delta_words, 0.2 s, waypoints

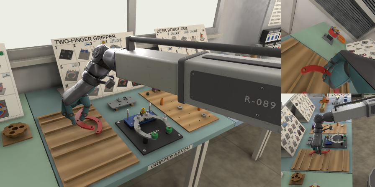R -197 430 593, 0 100 0, -89 0 -46, 11, tips 15 34 121, 24 61 123, 6 60 122, -8 28 67, -17 31 58. Base. Camera 510, 2 48 88, 100 -5 0

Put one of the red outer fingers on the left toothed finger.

R right 51 up 6 away 3 tipaway 0 close 11t501510497i499496499m501495499r500500498l500501499 B500500500
